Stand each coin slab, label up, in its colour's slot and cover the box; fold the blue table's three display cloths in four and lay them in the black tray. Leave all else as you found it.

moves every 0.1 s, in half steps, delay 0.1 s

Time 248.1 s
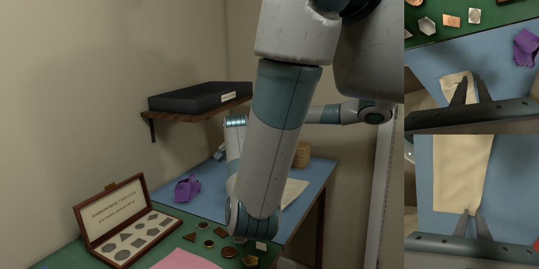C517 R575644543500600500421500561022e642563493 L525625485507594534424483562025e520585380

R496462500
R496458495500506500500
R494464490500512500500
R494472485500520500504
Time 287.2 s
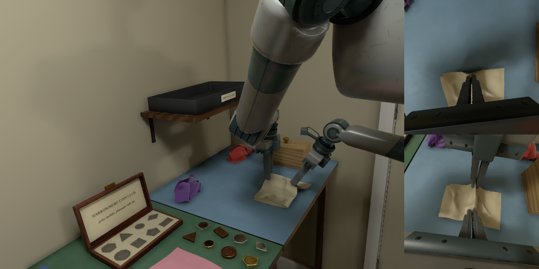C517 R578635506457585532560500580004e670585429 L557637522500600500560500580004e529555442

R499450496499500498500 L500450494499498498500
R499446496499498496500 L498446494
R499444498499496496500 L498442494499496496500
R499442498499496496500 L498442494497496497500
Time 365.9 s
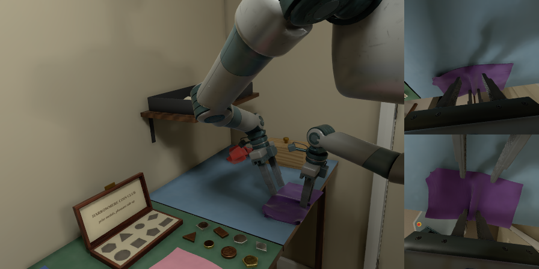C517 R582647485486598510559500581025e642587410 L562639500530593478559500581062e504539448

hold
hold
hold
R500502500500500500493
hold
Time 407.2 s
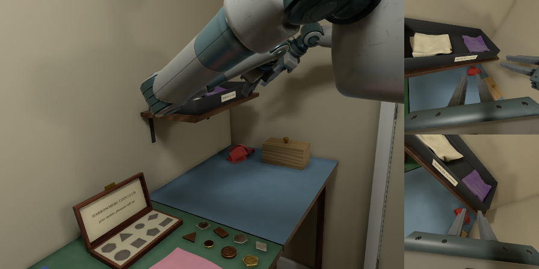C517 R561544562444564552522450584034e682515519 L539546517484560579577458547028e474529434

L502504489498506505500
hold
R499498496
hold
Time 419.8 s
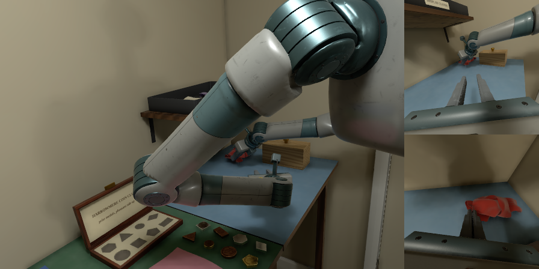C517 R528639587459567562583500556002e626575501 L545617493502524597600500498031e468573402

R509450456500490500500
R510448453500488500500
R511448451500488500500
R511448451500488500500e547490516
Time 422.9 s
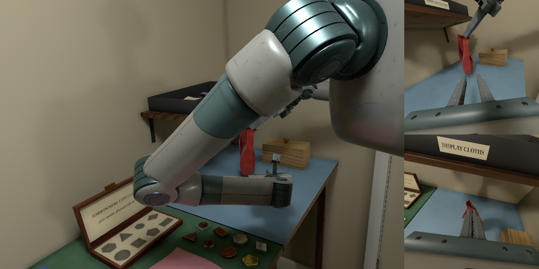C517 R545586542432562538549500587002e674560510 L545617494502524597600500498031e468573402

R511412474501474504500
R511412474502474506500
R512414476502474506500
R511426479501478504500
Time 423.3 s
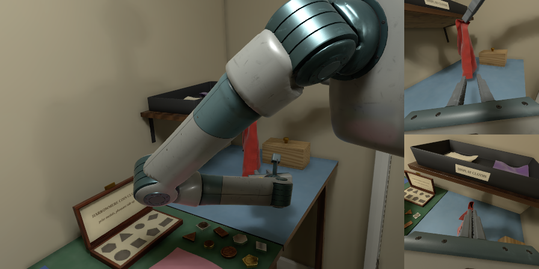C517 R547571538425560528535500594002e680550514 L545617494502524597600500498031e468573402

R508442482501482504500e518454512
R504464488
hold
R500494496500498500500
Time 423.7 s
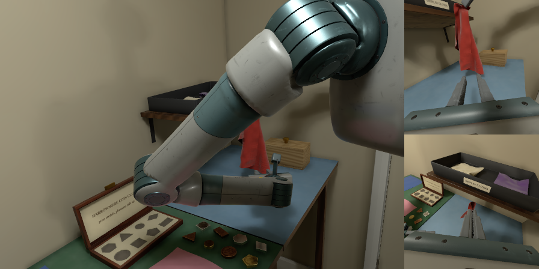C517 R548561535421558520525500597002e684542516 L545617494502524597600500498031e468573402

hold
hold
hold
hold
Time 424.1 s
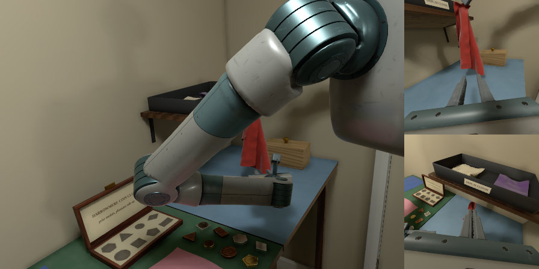C517 R548560535421558519524500597002e684541517 L545617494502524597600500498031e468573402

hold
R499498496
hold
hold
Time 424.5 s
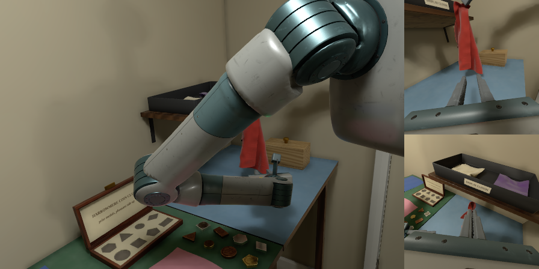C517 R548560535421558520524500597002e684541517 L545617494502524597600500498031e468573402

hold
R499494496 L501494497
R499482496e498486501 L501482497e501482502
R499464496e498466501 L499464498e501464502
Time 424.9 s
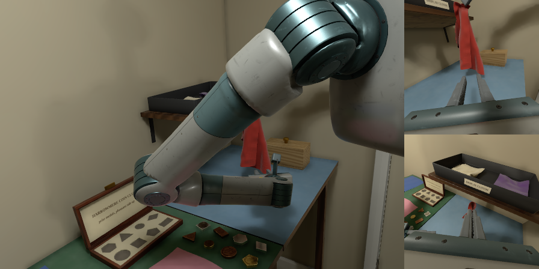C517 R548560535421558520524500597002e684541517 L545617494502524597600500498031e468573402

R500444496e498450501 L499446498e498448501
R500432496e497442503 L501434497e496442501
R500434496e497442503 L501434497e496442501
R499440498e496444501 L499438498e498444501
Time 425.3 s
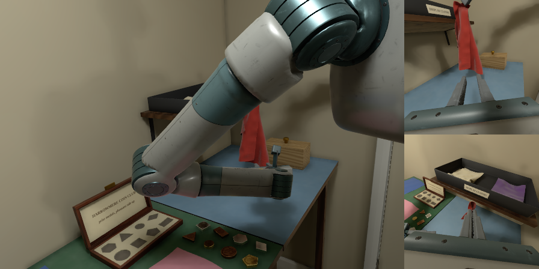C517 R548552535421558520524500597002e684534517 L546609494502524597600500498031e468566402

R499444498e498448501 L499444498e498444501
R499446498e498448501 L499446498e501446502
R501450497e497450499 L501452497e501448502
R500462496e499458498 L501464497e503454501
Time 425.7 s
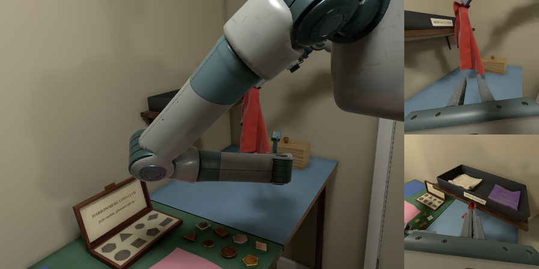C517 R548542535421558519524500597002e683524517 L545599494502524597600500498031e468557402

L500480496e503470501
hold
L499496498
hold
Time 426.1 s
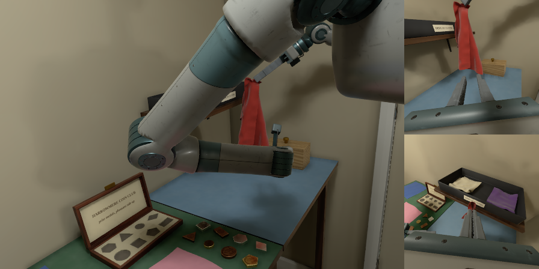C517 R548538535421558520524500597002e684519517 L546595493502524597600500498031e468551402

R499496498
hold
hold
hold
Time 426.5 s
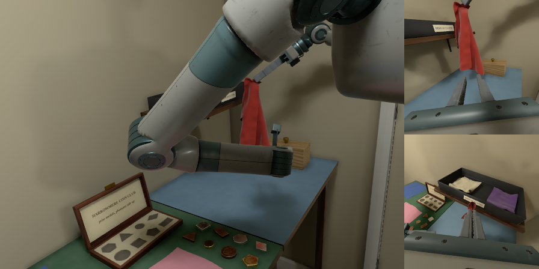C517 R548538535421558519524500597002e684519517 L545594494502524597600500498031e468551403

hold
hold
hold
hold
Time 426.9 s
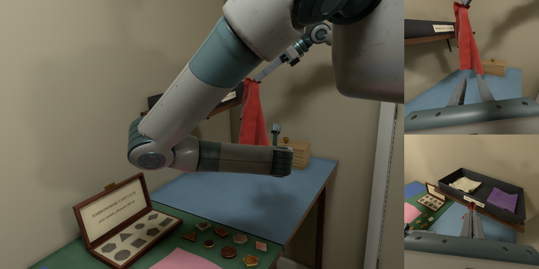C517 R548538535421558520524500597002e684519517 L546594494502524597600500498031e468551403

hold
hold
hold
hold
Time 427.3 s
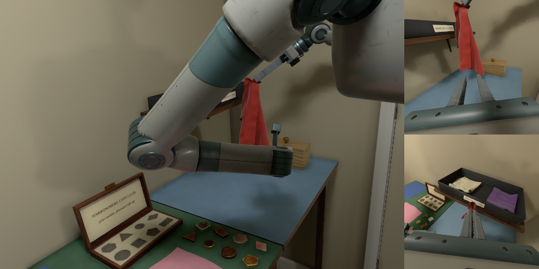C517 R548538535421558520524500597002e684519517 L545594494502524597600500498031e468551403

hold
hold
hold
hold
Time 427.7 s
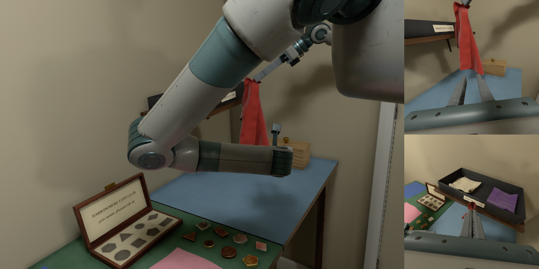C517 R548538535421558520524500597002e684519517 L545594494502524597600500498031e468551403

hold
hold
L495488504502500499500
L489476511504502499500
L482460520506502500500
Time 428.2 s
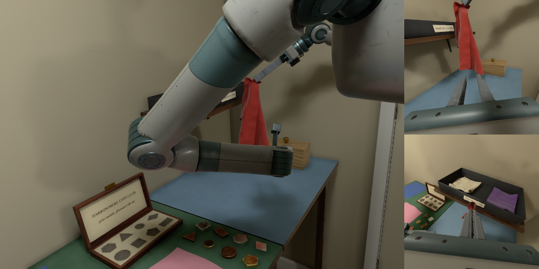C517 R548538535421558520524500597002e684519517 L545594494502524597600500498031e468551403

L476448526509504501497e476468509
L472440532511504500497e472462511
L471438535513504499500e472460511
L471436535513504499500e474460510
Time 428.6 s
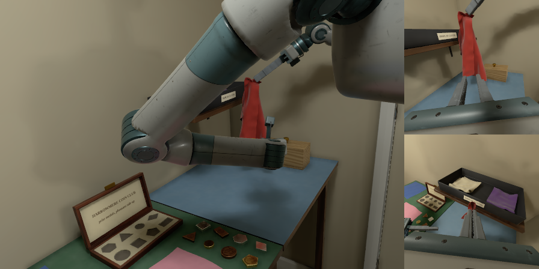C517 R548538535421558520524500597002e684519517 L542587498504520598600500496028e465546403

L473438536513504499500e476462509
L474442538511504500500e479466512
L482450541511504500500e487472516
L488460541509502501500e495480519
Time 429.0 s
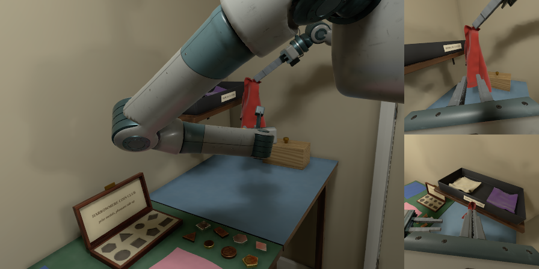C517 R548538535421558520524500597002e684519517 L537576505506513599600500494028e460540405

L495470543508502499500e502488523
L499478541506500500500e507494525
L501482540506500500500e511496528
L501484540506500500500e513496527
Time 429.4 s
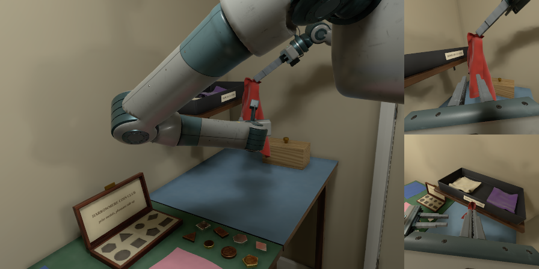C517 R548538535421558520524500597002e684519517 L536571513507508599600500493028e460537409

L502484540506500500497e513496527
L503486535
L501488525504500499500
L501492515
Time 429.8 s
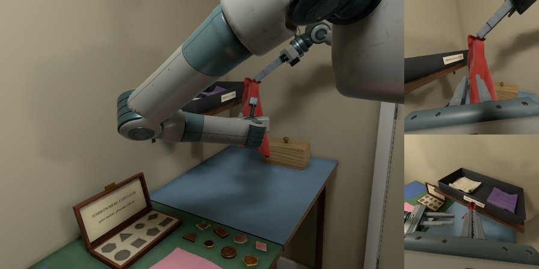C517 R548538535421558520524500597002e684519517 L536568520507504600600500493025e462537413

L501496504502500499500
hold
hold
hold
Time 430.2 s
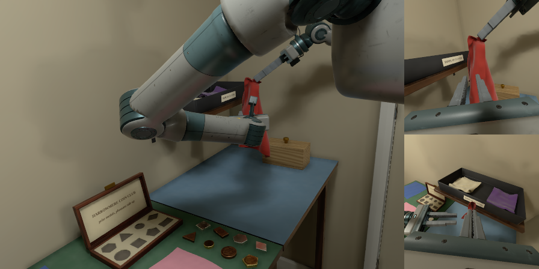C517 R548538535421558520524500597002e684519517 L536568522507503600600500493025e463537414

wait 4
L499498496
hold
hold
L495498504
L492498514
L492498524
L494498530500500500497e508492521
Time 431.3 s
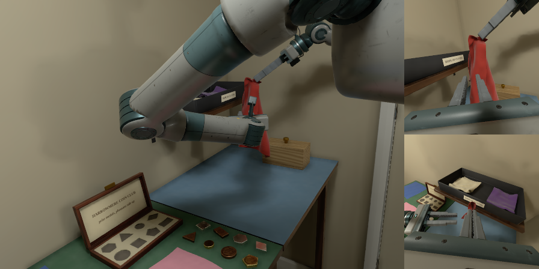C517 R548538535421558520524500597002e684519517 L536568523507503600600500493025e463537414

L498498533e510490526
L498500533
L500498528
L500498523
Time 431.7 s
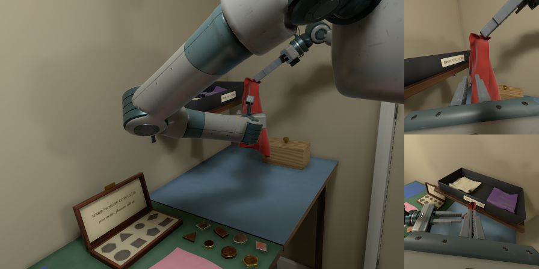C517 R548538535421558520524500597002e684519517 L535568529507503600600500493022e464535417

hold
hold
L499498498
hold
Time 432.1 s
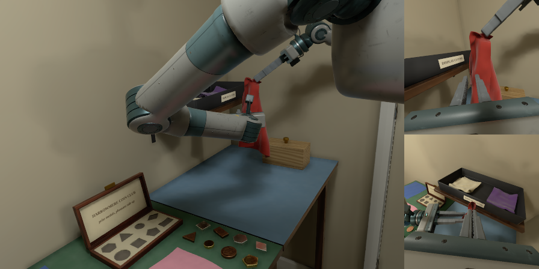C517 R548538535421558519524500597002e684519517 L535568533507503600600500493022e466535419

hold
hold
hold
hold
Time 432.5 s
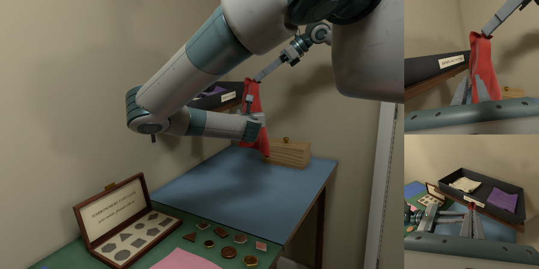C517 R548538535421558520524500597002e684519517 L535568533507503600600500493022e466535419

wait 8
L499498498500500500491
hold
hold
hold
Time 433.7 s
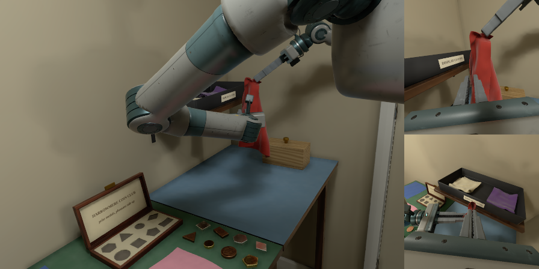C517 R548538535421558520524500597002e684519517 L535568533507504600600500493013e466535419

L500498496500500500487
hold
hold
hold
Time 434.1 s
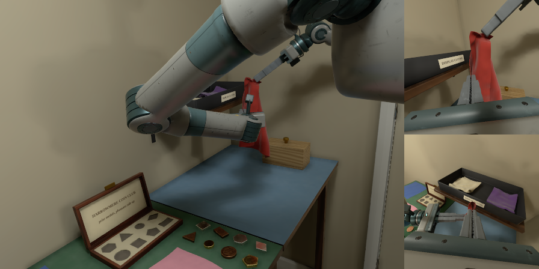C517 R548538535421558520524500597002e684519517 L535568533507504600600500493002e466535419

hold
L499498498
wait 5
R501502497 L500490494498500501500
R501506497501502502500 L500482489494498500500
R504512499501504502500 L501470485489498500500
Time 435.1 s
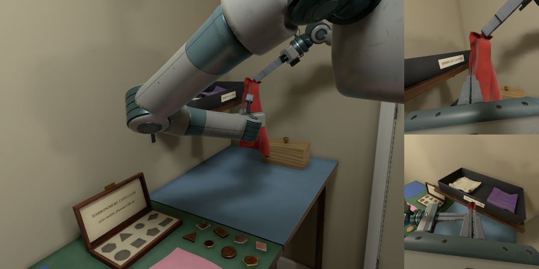C517 R548538535421558520524500597002e684519517 L535568532507504600600500493002e465535419

R506514498501508504500 L503464480485498499500e480456514
R506518500501508504500 L504458477481496501500
R507518502501508504500 L503456475479496502500
R507520502501508502500 L503456475479496502500
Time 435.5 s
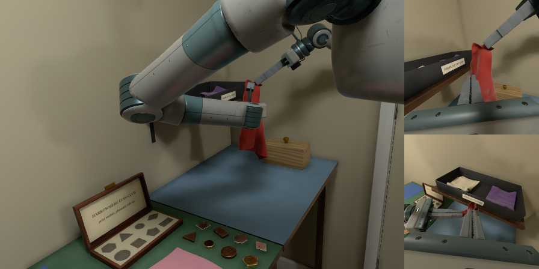C517 R549541535421557523528500596002e685521515 L535562529505514599600499495002e462529421

R507518502501508504500 L503456475481498501500
R504520500501508504500 L503456475481498501500e486442520
R504520500501508504500 L503456475480496499500e488438524
R504520500501510504500 L503456475478496500500
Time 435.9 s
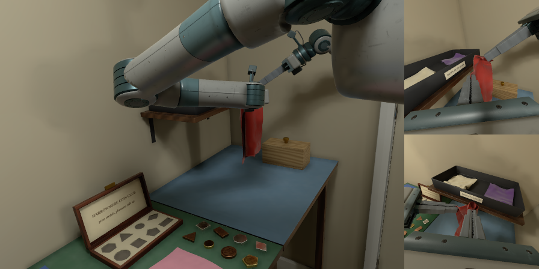C517 R550545536421555527533500595002e686525513 L536555526503525597600500497002e459520424

R507520502 L503456475479496502500
R507520502501508502500 L503456475479496502500
R507518502501508502500 L503458475481496501500
R504516500501508502500 L504462477485498499500
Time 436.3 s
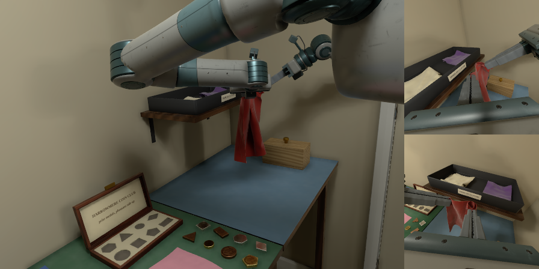C517 R551548537422554531537500593002e687528510 L536547522501537593600500499002e458509428

R504512499501506502520 L502470482487498501500e497454514
R501506497501504502500 L502482489
L500490494
hold
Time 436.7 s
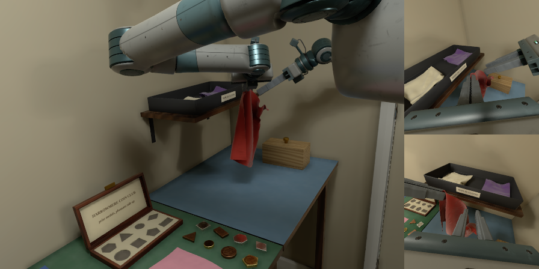C517 R552551537422553534540501592022e688531508 L537543519500543590600500500002e458502431

R499498498502500499510
hold
R503498497 L499496496
R517502494501500502500 L498490488496496500500
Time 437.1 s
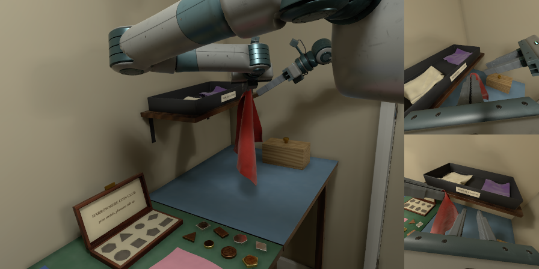C517 R552551537422553534540500591032e688531508 L537543519500544590600500500002e458501431

R534506489502500506500 L497484480491492499500
R550512485503500507500 L496482478491492499500
R557516482504500509500 L497484480491492499500
R559520480504500509500 L497486482491492499500
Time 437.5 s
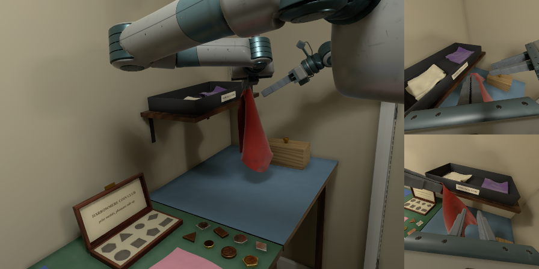C517 R558552536421550535540500591032e694531505 L536541517497547588600500503002e458499432

R556524478504500511500 L495486482491492499500
R552536478507500512500 L494486485491492499500
R545546476508500514500 L494490485492492501500
R532558473506498517500 L497492486494494500500
